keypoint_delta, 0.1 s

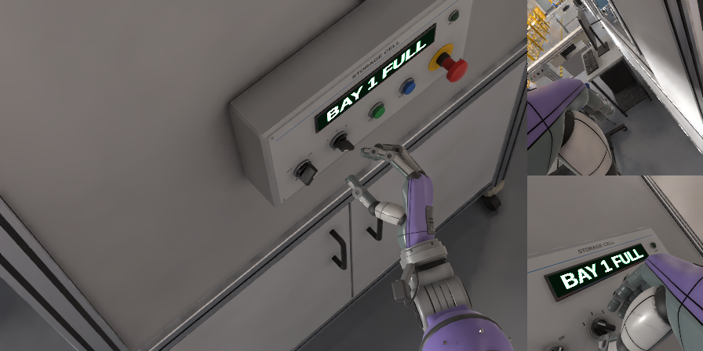R 30 1126 586, -75 10 65, 53 -50 69, 29, tips 15 25 124, 21 69 125, 4 69 125, -12 69 122. L -497 975 238, 0 100 0, 64 0 -77, 96, tips 15 12 123, 21 -106 124, 4 -106 125, -13 -107 122. Camera 2279, -9 88 46, 100 10 0

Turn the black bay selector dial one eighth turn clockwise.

R498497506508518506504496503t500500500i500501500m501500500 L500500500
